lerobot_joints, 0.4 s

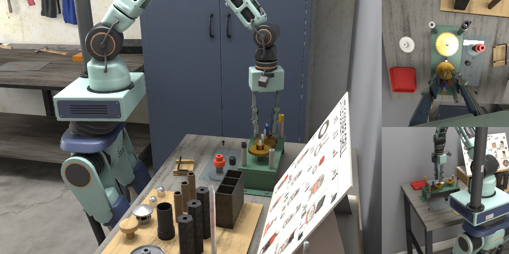R joints -11 38 -18 104 18 40 64, 518 -27 147, 0 0 -100, -99 -16 0, 37. Torso joints 417. Base. Camera 490 -1288 672, -15 91 -38, 99 14 -5
{"j1.pos": -11.1, "j2.pos": 38.4, "j3.pos": -18.5, "j4.pos": 104.4, "j5.pos": 17.9, "j6.pos": 40.3, "j7.pos": 63.5, "grip.pos": 27, "t1.pos": 417.0, "forward.pos": 0.0, "left.pos": 0.0, "turn_left.pos": 0.0}

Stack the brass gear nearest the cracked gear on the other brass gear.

{"j1.pos": -10.1, "j2.pos": 41.8, "j3.pos": -17.2, "j4.pos": 104.5, "j5.pos": 19.3, "j6.pos": 36.7, "j7.pos": 62.5, "grip.pos": 27, "t1.pos": 417.0, "forward.pos": -0.2, "left.pos": 0.1, "turn_left.pos": 0.0}
